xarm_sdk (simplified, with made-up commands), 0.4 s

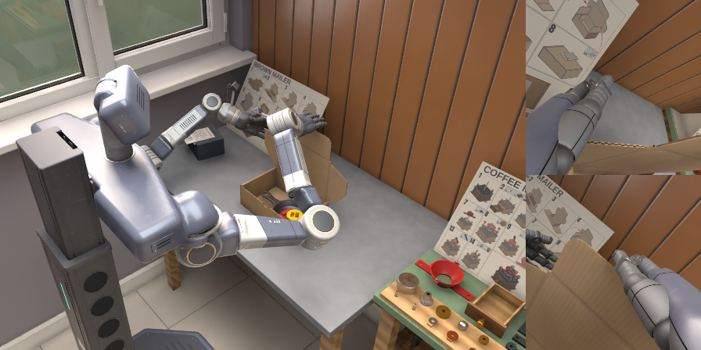R 607 -1 273, 23 18 -96, 92 28 27, 29, tips 55 104 74, 26 143 97, 4 153 102, -18 145 98, -40 123 85. L 635 148 206, -6 -98 -19, -93 -2 36, 29, tips 56 -104 74, 27 -143 97, 4 -153 102, -17 -142 101, -40 -123 85. Base. Camera -354 -941 1175, 52 60 -61, 76 -65 1
right.set_servo_cartesian([607.4, -0.9, 273.3, 164.0, -5.8, 108.5])
right.set_gripper_position(260)
right.move_thumb(55.2, 103.9, 74.1)
right.move_index(26.4, 142.9, 97.1)
right.move_middle(4.4, 153.5, 102.3)
right.move_ring(-18.0, 144.9, 97.8)
right.move_little(-39.6, 122.8, 85.0)
left.set_servo_cartesian([634.8, 147.9, 206.2, 117.4, -65.9, -28.5])
left.set_gripper_position(258)
left.move_thumb(55.6, -104.1, 74.0)
left.move_index(26.9, -143.4, 97.0)
left.move_middle(4.2, -153.1, 102.2)
left.move_ring(-17.0, -142.0, 101.3)
left.move_little(-40.0, -122.6, 85.3)
base.move(0.0, 0.0, 0.0)

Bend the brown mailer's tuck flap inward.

right.set_servo_cartesian([607.3, -1.4, 273.3, 164.0, -5.8, 108.5])
right.move_thumb(55.7, 103.8, 73.6)
right.move_index(26.4, 143.0, 97.1)
right.move_ring(-18.1, 144.9, 97.8)
right.move_little(-40.4, 122.6, 84.6)
left.set_servo_cartesian([647.9, 134.7, 202.9, 118.0, -65.9, -28.8])
left.set_gripper_position(261)
left.move_thumb(55.8, -104.6, 74.3)
left.move_index(27.1, -143.5, 97.2)
left.move_middle(4.3, -153.8, 101.4)
left.move_ring(-17.2, -145.1, 97.2)
left.move_little(-39.8, -122.5, 85.4)
base.move(0.0, 0.1, 0.0)
